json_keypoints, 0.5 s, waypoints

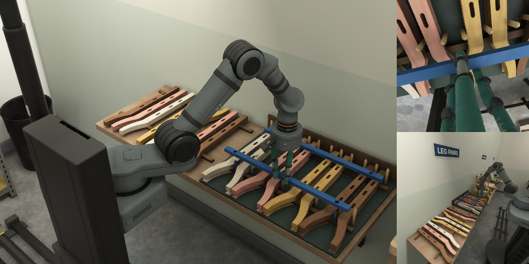R 522 -235 109, -1 0 -100, 50 -87 -1, 33. Base. Camera -539 -890 1159, 59 57 -57, 67 -74 -5
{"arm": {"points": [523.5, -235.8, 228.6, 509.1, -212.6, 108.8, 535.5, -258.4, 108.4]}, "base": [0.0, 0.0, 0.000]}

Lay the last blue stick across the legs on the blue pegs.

{"arm": {"points": [523.9, -234.8, 217.7, 512.5, -216.8, 97.8, 532.7, -252.7, 97.6]}, "base": [0.0, -0.7, 0.000]}
